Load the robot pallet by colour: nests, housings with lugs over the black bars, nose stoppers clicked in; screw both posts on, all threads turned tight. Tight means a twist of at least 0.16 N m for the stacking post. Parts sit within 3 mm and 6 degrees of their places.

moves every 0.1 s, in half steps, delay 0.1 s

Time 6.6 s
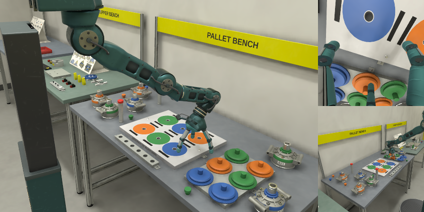C525 R546680534500600500588500547148t500416653i573542653m427542653e506597517

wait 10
R502500501501498498500t500506500i495497500m505497500
R505500503504494497500t500512500i490494500m510494500
R511500504506490497500t500511500i490494500m510494500
R518500505510484494500t500509500i491495500m509495500
R521500507513478493500t500506500i491495500m509495500
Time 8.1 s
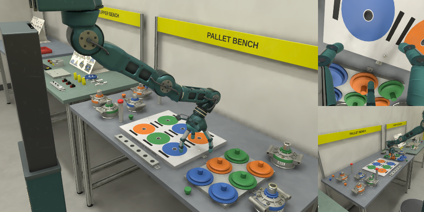C525 R547680534502600503586497551131t500426653i564537653m436537653e506598516

R523500508514474492500t500505500i491495500m509495500
R526496507515470490500t500505500i491495500m509495500
R524496507515468490500t500507500i491495500m509495500
R524494507515468490500t500508500i490495500m509495500
R523494504512466491500t500508500i490494500m510494500
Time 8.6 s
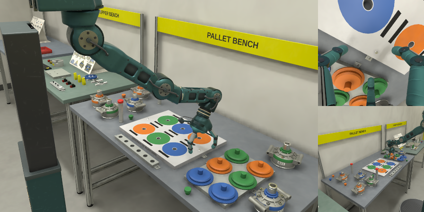C525 R554679537507598517570483570105t500435653i551530653m449530653e504601514

R521494503509466491500t500508500i490494500m510494500
R521494500508466491500t500508500i490494500m510494500
R517492498506466490500t500508500i490494500m510494500
R515490497506466490500t500508500i489494500m511494500
R515492494505466491500t500511500i495497500m505497500
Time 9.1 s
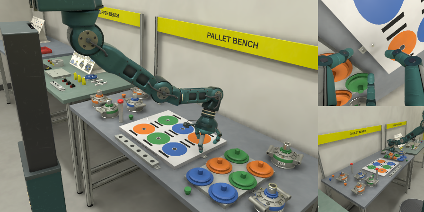C525 R559677537507596528542471586075t500448653i537521653m463521653e503604512

R516490493502466492500t500512500i495497500m505497500
R515490490500464491500t500512500
R513490489500464491500t500504499i493496498m508496498
R512492486498466492500t500512496i482490493m518489493
R513490485496466491500t500503499i498499499m502499499
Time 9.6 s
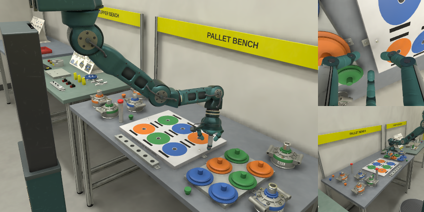C525 R564675535504594533506467594049t500464652i527515652m473515652e501607509

R512490484495464493500t500502501i505503502m495503502
R511492481494464494500
R510492478492466493500t500499501
R509492475491466492500i502501500m498501500
R510492474490466494500
